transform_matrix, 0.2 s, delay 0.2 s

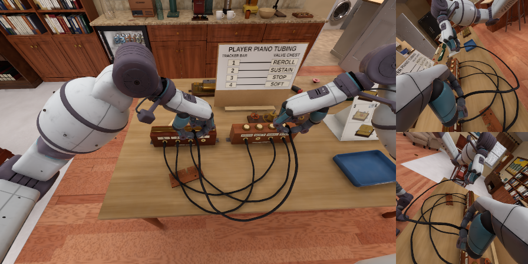R 476 -344 1032, 0 0 -100, 30 95 0, 0, tips 25 45 132, 28 69 135, 9 56 79. L 499 -43 1032, -1 2 -100, -17 99 2, 0, tips 25 -43 134, 28 -68 135, 9 -56 79. Base. Head -8 50. Camera 207 -12 1402, 64 -9 -77, -14 -99 0
right matrix: -0.955 0.298 0.001 0.476 0.298 0.955 -0.001 -0.344 -0.001 0.000 -1.000 1.032; gripper: 0.000; thumb: 0.025 0.045 0.132; index: 0.028 0.069 0.135; middle: 0.009 0.056 0.079
left matrix: -0.985 -0.169 -0.012 0.499 -0.169 0.985 0.015 -0.043 0.009 0.017 -1.000 1.032; gripper: 0.000; thumb: 0.025 -0.043 0.134; index: 0.028 -0.068 0.135; middle: 0.009 -0.056 0.079
base: 0.000 0.000 0.000
head: -0.138 0.873

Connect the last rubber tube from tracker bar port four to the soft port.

right matrix: -0.979 0.199 -0.031 0.498 0.200 0.979 -0.033 -0.345 0.024 -0.039 -0.999 0.932; thumb: 0.028 0.063 0.123; index: 0.032 0.050 0.122
left matrix: -0.999 -0.024 -0.026 0.525 -0.025 0.999 0.034 -0.074 0.025 0.034 -0.999 0.932; thumb: 0.027 -0.059 0.128; index: 0.033 -0.046 0.117; middle: 0.009 -0.055 0.080
